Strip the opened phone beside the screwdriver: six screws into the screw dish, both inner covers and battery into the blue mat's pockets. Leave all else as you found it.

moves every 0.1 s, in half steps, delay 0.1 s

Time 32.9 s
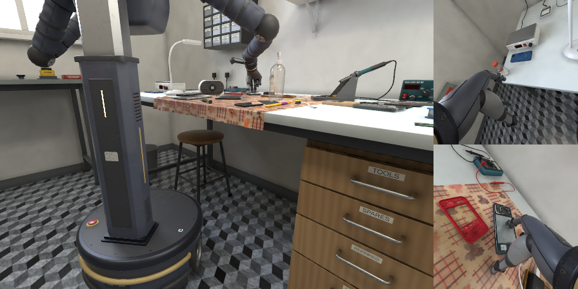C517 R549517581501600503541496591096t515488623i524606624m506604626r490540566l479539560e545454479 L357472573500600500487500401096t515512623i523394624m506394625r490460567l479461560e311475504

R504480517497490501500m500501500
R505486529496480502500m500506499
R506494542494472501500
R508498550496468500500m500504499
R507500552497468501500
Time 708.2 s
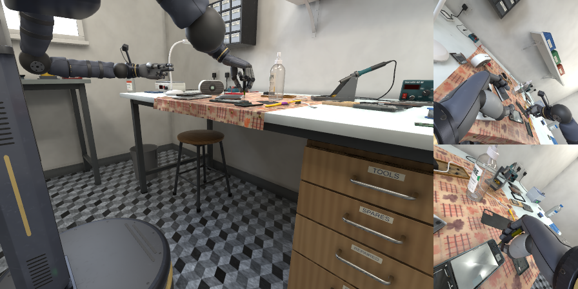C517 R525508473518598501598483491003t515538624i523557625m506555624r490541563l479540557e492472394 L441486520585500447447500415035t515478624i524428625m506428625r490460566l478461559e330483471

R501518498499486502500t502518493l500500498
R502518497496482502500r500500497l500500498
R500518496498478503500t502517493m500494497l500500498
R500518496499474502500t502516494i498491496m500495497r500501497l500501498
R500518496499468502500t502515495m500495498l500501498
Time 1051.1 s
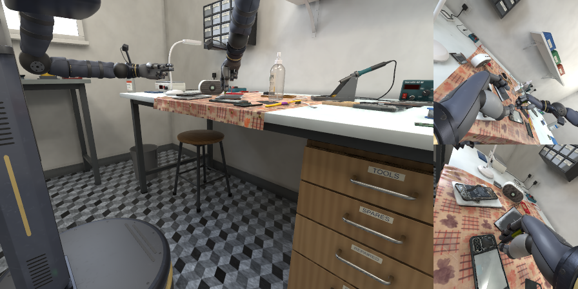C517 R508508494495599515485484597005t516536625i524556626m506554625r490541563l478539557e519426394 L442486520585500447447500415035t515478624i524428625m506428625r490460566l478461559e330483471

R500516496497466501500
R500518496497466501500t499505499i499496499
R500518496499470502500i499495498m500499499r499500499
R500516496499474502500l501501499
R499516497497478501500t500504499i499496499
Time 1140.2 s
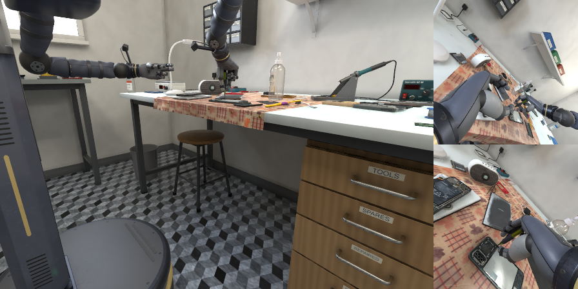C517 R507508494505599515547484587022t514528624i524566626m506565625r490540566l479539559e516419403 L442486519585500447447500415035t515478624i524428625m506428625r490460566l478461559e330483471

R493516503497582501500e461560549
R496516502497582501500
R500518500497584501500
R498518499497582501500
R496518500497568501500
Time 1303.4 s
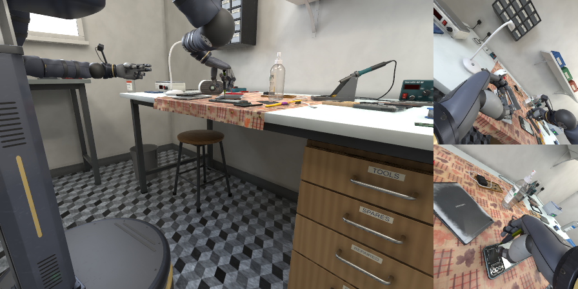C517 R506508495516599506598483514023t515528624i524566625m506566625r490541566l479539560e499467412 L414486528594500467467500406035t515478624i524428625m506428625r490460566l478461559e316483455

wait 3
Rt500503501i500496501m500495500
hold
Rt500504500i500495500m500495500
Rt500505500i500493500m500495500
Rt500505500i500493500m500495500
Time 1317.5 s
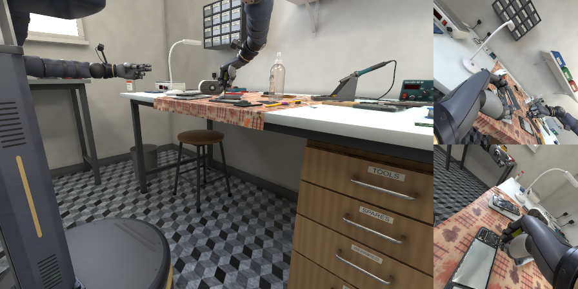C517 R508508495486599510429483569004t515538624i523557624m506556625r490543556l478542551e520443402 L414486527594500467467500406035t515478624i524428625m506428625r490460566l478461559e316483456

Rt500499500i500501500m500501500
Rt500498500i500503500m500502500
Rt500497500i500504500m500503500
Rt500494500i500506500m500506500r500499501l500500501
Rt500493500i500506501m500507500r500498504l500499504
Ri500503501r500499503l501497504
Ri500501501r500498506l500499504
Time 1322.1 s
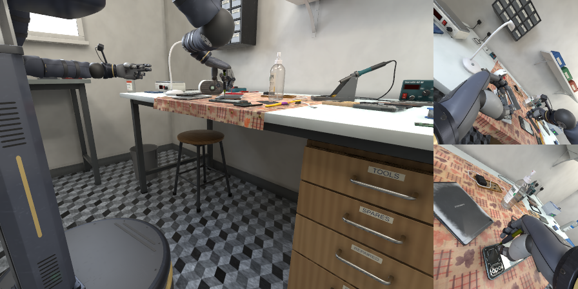C517 R507508495516598506598483513014t515532624i524561625m506561625r490540566l479539560e499467412 L414486528594500467467500406035t515478624i524428625m506428625r490460566l478461559e316483455

Rt500503500m500496500
Rt499503500i500499500
Rt500501500i500498500m500499500
Rt501508497i499494498m500497498r500500498l500501499
Rt502515494i498491496m500493496r500500497l500500497
Rt502518493i498490496m500491496l501500497
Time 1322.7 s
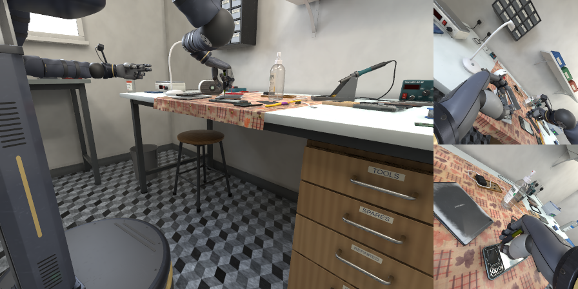C517 R507508495516598506598483513006t515536624i524556626m506557625r490540566l479539559e499467412 L414486528594500467467500406035t515478624i524428625m506428625r490460566l478461559e316483455

R500518496499498502500r500500497l501500497
R500518496499492502500r500500497l501501497
R502518497496486502500m499492496
R502518497496482502500r500500497l500500498
R500518496499478502500l500500498
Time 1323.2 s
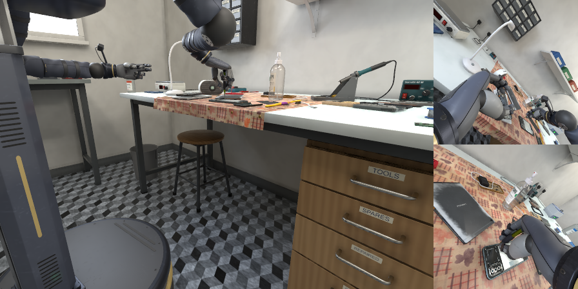C517 R507508495516599507597483519003t516537623i524555625m506556625r490540561l479540555e500467410 L414486527594500467467500406035t515478624i524428625m506428625r490460566l478461559e316483455

R500518496499474502500r500501497l500500498
R502518494497470501500
R502520494497466501500t501517494i498491497r500501498l500501498e527488465
R502518494497462501500
R502518494499458502500
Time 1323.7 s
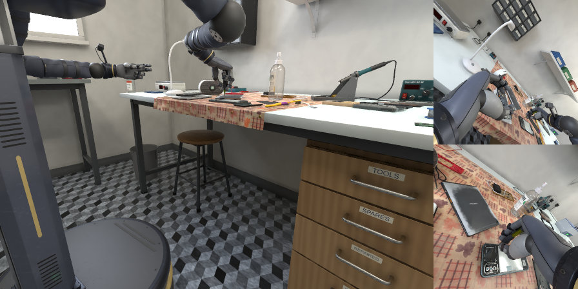C517 R507508495514598510589483543002t516537623i524555625m505555624r490541558l479540552e506464403 L414486528594500467467500406035t515478624i524428625m506428625r490460566l478461559e316483455

R503518495498458503500r500501499l500501499
R503520495496458502500
R503520495497458501500t501515494m500493497r499501499l500501500
R503518495499458502500t501515495i497492497r499502499
R503518495499456502500t501514495m500494497e524472470
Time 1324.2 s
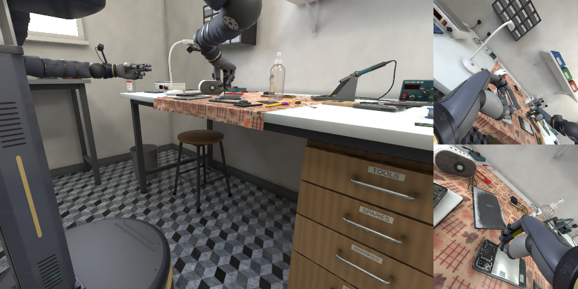C517 R507508495509598515565483574002t516538624i524554625m505555624r490542556l478542551e513459393 L414486527594500467467500406035t515478624i524428625m506428625r490460566l478461559e316483455

R503520495497456501500e523468475
R503520495497458501500t501513495i498492497m500495498
R503520495497458501500
R503520495496458502500
R503520495496458502500
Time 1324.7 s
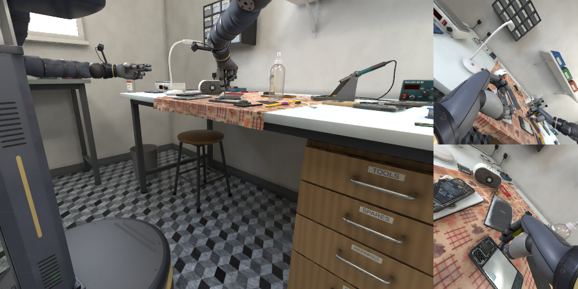C517 R507508495503598517530483594003t516537624i524555625m505555625r490543556l478542551e520450387 L414486527594500467467500406035t515478624i524428625m506428625r490460566l478461559e316483455

R503520495496458502500
R503520495497456501500
R503520495499458502500t501514495i498491497m500493497
R505520496496462502500
R507520497497464501500e501490517
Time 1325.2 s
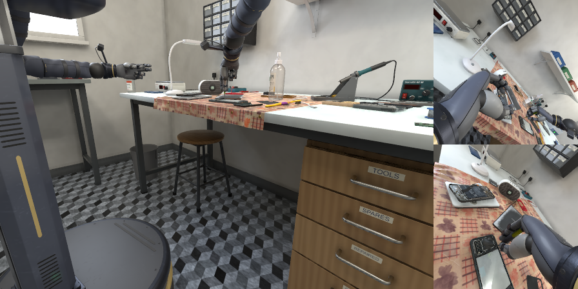C517 R507508494496598517491483598003t515537624i523555625m505555625r490543556l478542551e525438389 L414486527594500467467500406035t515478624i524428625m506428625r490460566l478461559e316483455

R505520496497462501500e492522509
R505520496497460501500t501514496i498492497m500495498
R505520496497460501500t500513496
R504520498497460501500t500512496m501496498
R504520498497464501500t500510496i499493497
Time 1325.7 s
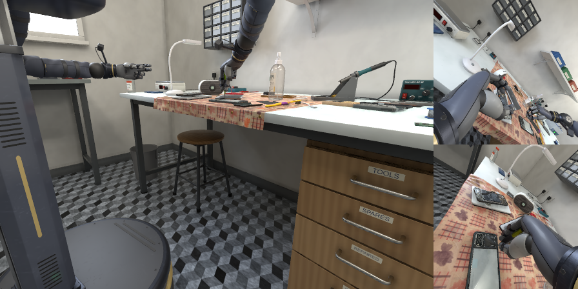C517 R508508494491599514457483589002t516537624i524555626m505555625r490543556l478542551e524440393 L414486527594500467467500406035t515478624i524428625m506428625r490460566l478461559e316483455

R502520497497468501500t500508498i499494498m500497499
R502520497498472499500t500507498i499496498
R502520497498476499500m500496498
R501520498497482501500
R501520498497486501500t500507498
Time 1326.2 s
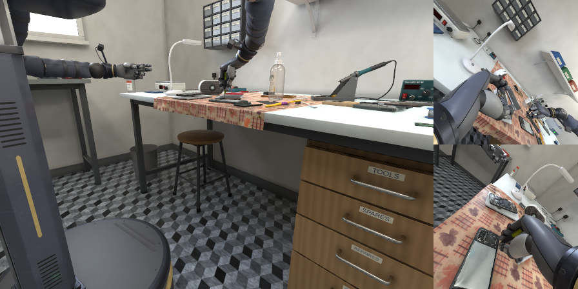C517 R508508495487599511434483573003t515537624i524555625m506556625r490543556l478542551e521443400 L414486527594500467467500406035t515478624i524428625m506428625r490460566l478461559e316483455

Rt500508497i498495498
Rt500509497
Ri498494498
Rt501512496i498493498m500494498
Rt501514495i498492497m499494497
hold
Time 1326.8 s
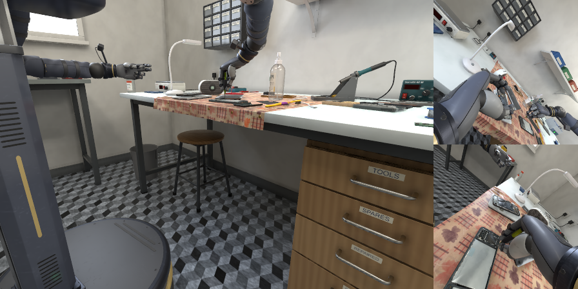C517 R508508495486599510429483569003t516537624i524555625m506555625r490543556l478542551e520444402 L414486527594500467467500406035t515478624i524428625m506428625r490460566l478461559e316483455

Rt501513495i498493497
Rt501512496m500495498
Rt501509497i499495498m500496498
Rt500503499i500498499m500499499
Rt500499500i500501500m500501500
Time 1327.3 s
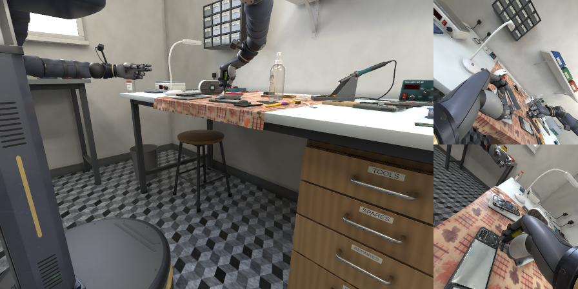C517 R508508495486599510429483569003t516537624i524555625m505555625r490543556l478542551e520444402 L414486527594500467467500406035t515478624i524428625m506428625r490460566l478461559e316483455

Rt500498500i500502500m500502500
Rt500497500i500503500m500503500
Rt500496500i500504500m500505500
Rt500492500i500510500m500509500r500498504l501498503
Rt500495500i499508500r500499504l500499503
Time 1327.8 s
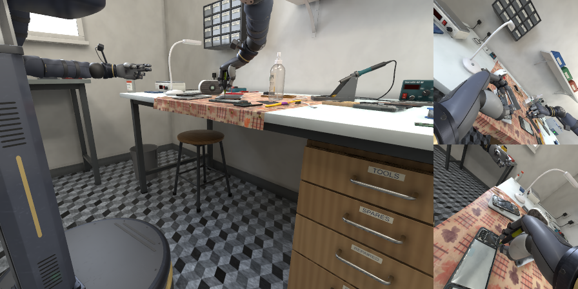C517 R508508495486599510429483569010t516533624i524558625m505559625r490543556l478542551e520444402 L414486528594500467467500406035t515478624i524428625m506428625r490460566l478461559e316483455

Rm501504501r500498507l501498505
Rm501501501r500500504l500499503
R502520494498502499500r500500503l500500502
R502520494498518499500r500500502l500500502
R500520496497538501500r500500502e514492464
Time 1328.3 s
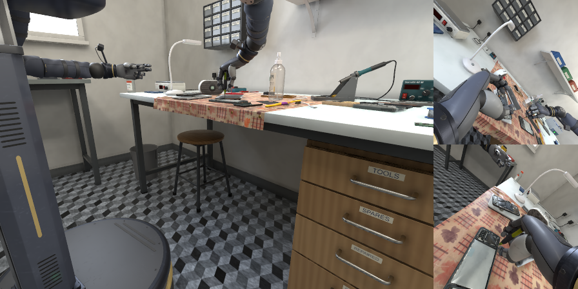C517 R508508495487599511430483569023t516528624i523566625m506566626r490541563l478540556e520444401 L414486528594500467467500406035t515478624i524428625m506428625r490460566l478461559e316483455

R499520494497548501500r500500502
R500520493497552501500r500500502l501500501e517472466
R499520494497552501500l501500501
R499520494498546499500r500499501
R497520493497538501500l500499501e509476494
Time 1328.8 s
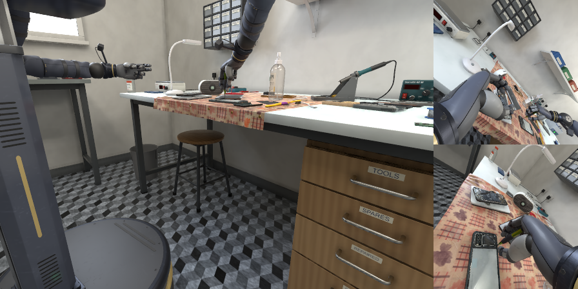C517 R508508495492599515466483592023t516528624i523566625m506566626r490541566l479540558e525436393 L414486527594500467467500406035t515478624i524428625m506428625r490460566l478461559e316483455

R495520492497532501500e501504491
R496520495497532501500e493532481
R496520495497534501500e485556476
R498520496497546501500e474576474
R500520496497560501500
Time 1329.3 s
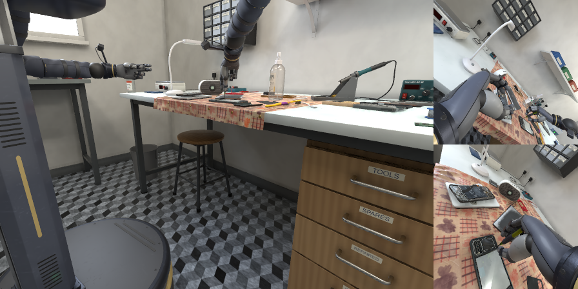C517 R507508495497599517497483598023t516528624i523566625m506566626r490540566l478539559e525438389 L414486528594500467467500406035t515478624i524428625m506428625r490460566l478461559e316483456

R499520497497570501500
R501520498498578499500
R500520500498582499500
R498520499497584501500e450558556
R497520501497584501500e447550568
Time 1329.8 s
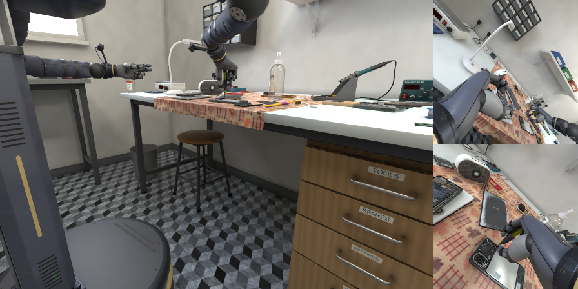C517 R507508495508598516558483580023t516528624i523566625m506566626r490540566l478539559e515458391 L414486527594500467467500406035t515478624i524428625m506428625r490460566l478461559e316483455

R497520501497584501500e441544576
R497520501497578501500e441534574
R498520499497562501500
R499518497497542501500
R500520496497520501500
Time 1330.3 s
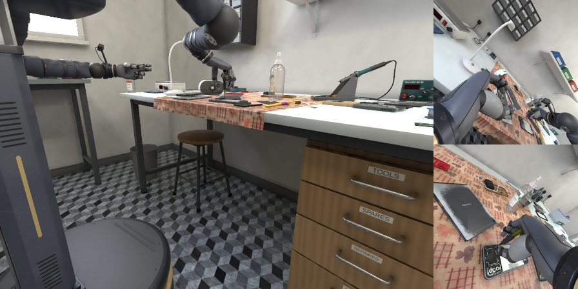C517 R507508495515598508596483522023t516528624i523566625m506566626r490540566l478539559e501467409 L414486528594500467467500406035t515478624i524428625m506428625r490460566l478461559e316483456

R502520497497506501500
hold
hold
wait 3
Rt499504501i500495500m500494500
hold
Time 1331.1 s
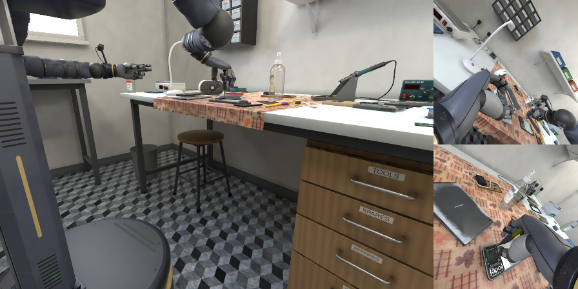C517 R507508495517598506598483513023t516528624i523566625m506566626r490540566l478539559e499467412 L414486527594500467467500406035t515478624i524428625m506428625r490460566l478461559e316483456

Rt500504500i500495500m500494500
Rt500506500i500495500m500494500
Rt500506500i500495500
Rt500505500i500495500
Rt500504498i500498499m500497498
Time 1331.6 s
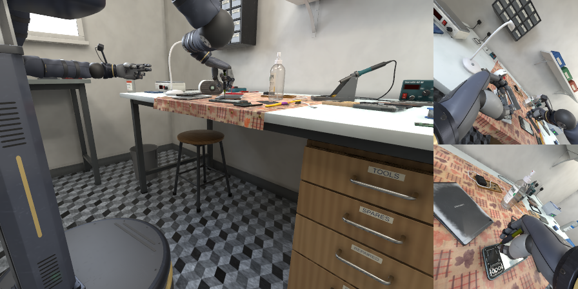C517 R507508495517598506598483513008t515535625i523558626m506557626r490540566l478539559e499467412 L414486527594500467467500406035t515478624i524428625m506428625r490460566l478461559e316483456

Rt501511495i499496497m499494496r500500497l501501498
R499518497496498502500t501513495i499496498m499493496
R501518498496492502500t502514495i499495498r500500497l501501497
R501518498499486502500t502516494i499492497m500493496r500500497
R502518497499482502500r500500497l501500498
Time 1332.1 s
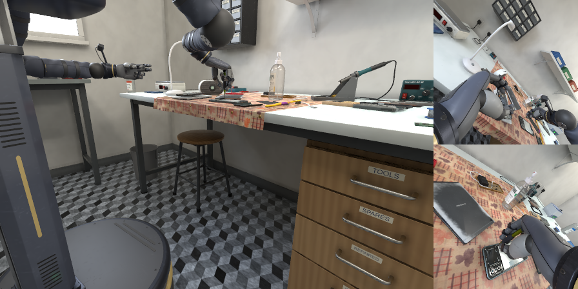C517 R507508495516599506597483518004t515537624i523557625m505555625r490540563l479540557e499467411 L414486528594500467467500406035t515478624i524428625m506428625r490460566l478461559e316483456

R502518497499478502500t502517493i498492497m500492496r500500497l500500498
R502518497499474502500m500492497r500500497l500500498
R500518496497470501500l500500498
R500518496497464501500r500501497l500501498e526488464
R502518497499460502500e530484460
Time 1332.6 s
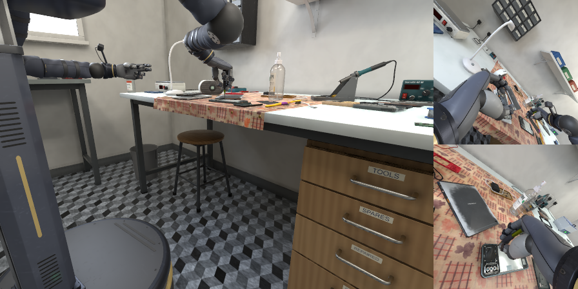C517 R507508495515598510590483540003t516538623i523557625m506555625r490540559l479540553e504466405 L414486527594500467467500406035t515478624i524428625m506428625r490460566l478461559e316483456

R502518497499460502500e529484459
R500518496499458502500t500517493r500501499l500501498
R502518497499456502500
R502518497499456502500
R502518497498458503500m500493497r500501499
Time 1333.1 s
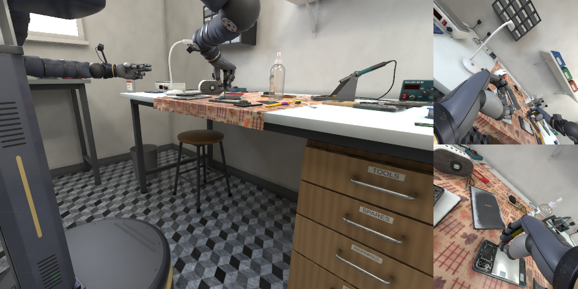C517 R507508495510598515567482572003t516537623i523557625m506554625r490542557l478542551e512460394 L414486527594500467467500406035t515478624i524428625m506428625r490460566l478461559e316483456

R502518497496458502500
R502520497497458501500
R500520496499458502500e521468478
R502520494499456502500
R502520497498456503500
